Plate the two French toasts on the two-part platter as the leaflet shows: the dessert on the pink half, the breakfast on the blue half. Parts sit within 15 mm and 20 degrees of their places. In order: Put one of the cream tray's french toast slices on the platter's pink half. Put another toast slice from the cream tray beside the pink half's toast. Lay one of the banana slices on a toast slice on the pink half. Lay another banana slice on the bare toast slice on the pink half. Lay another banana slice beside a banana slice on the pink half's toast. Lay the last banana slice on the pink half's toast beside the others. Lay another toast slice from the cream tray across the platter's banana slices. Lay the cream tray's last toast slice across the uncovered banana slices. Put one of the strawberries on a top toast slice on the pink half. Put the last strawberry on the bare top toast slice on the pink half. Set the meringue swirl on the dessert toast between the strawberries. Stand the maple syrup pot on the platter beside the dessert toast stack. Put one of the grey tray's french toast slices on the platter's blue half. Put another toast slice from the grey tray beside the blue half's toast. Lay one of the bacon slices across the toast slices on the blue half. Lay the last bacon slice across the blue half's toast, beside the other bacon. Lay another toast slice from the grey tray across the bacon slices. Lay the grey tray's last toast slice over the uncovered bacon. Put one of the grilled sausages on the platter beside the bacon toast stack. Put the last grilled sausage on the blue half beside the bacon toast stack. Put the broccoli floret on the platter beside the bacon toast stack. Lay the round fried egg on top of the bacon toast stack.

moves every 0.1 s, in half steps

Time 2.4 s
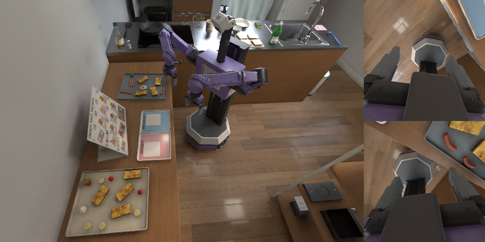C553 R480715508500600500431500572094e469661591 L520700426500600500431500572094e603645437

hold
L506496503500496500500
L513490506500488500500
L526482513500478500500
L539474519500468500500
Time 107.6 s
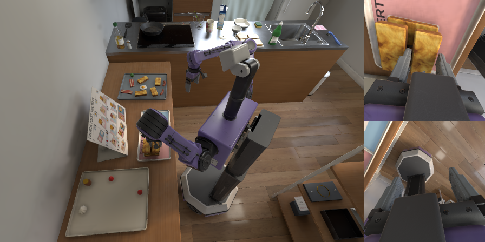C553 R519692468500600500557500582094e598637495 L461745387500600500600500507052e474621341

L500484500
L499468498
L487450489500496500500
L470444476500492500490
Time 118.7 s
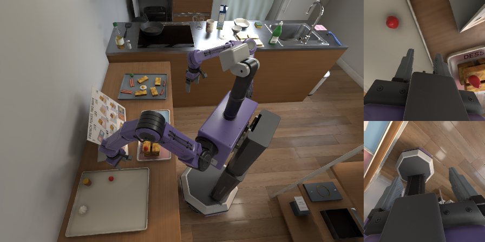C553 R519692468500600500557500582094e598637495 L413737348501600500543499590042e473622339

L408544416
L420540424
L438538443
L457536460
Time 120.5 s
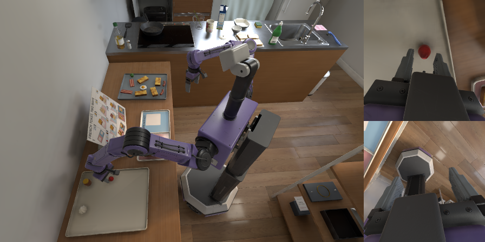C553 R519692468500600500557500582094e598637495 L398749335500600500543500591042e459637332

L500514500
L500514500
L500514500
L500514500
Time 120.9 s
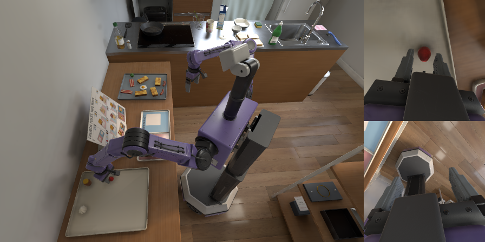C553 R519692468500600500557500582094e598637495 L398752335500600500543500591042e458638332

L500512500500500500497
L500512500
L500512500500500500497
L500514500
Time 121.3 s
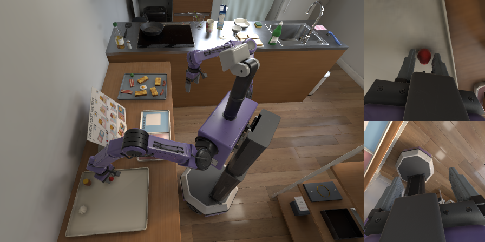C553 R519692468500600500557500582094e598637495 L398754335500600500543500591035e457640332

L500514500
L500514500
L500510500
hold
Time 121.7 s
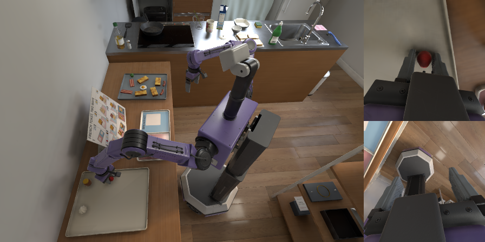C553 R519692468500600500557500582094e598637495 L398756335500600500543500591035e457641332

L502504499500500500497
hold
L502500499500500500497
L500500500
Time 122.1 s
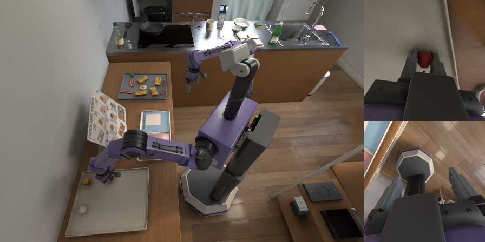C553 R519692468500600500557500582094e598637495 L398757335500600500543500590029e456641332

L500500500500500500497
hold
L500500500
L500500500500500500497
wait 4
L500484500
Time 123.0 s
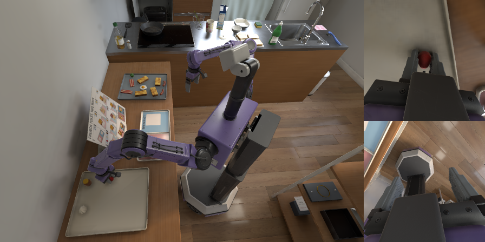C553 R519692468500600500557500582094e598637495 L398757335500600500543500590026e456641332

L500466500
L505442504
L511426512
L532420532
